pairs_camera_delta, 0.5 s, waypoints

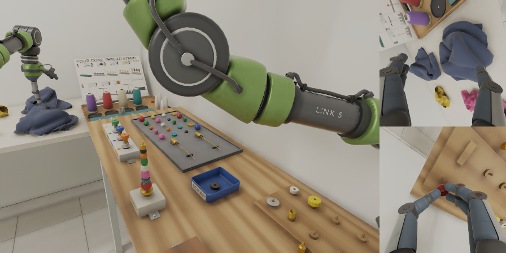R 389 224 418, -1 92 40, -93 -15 33, 8, tips 0 -13 144, 12 12 146, -12 12 146. L -646 -171 1048, -6 53 84, -10 84 -53, 126, tips 0 75 145, 12 -74 147, -12 -74 147. Base. Camera 419, 1 -92 -40

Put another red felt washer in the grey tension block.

R: position x=-142 y=-76 z=+97 rotation rx=+0.0 ry=-9.8 rz=-4.3 grip=-8 thumb thumb_x=+0 thumb_y=+6 thumb_z=-2 index index_x=+0 index_y=-5 index_z=-2 middle middle_x=+0 middle_y=-5 middle_z=-2 | L: position x=-1 y=+0 z=+0 rotation rx=+0.0 ry=+0.0 rz=-0.1 | base forward=+0 left=+0 turn_left=+0.0
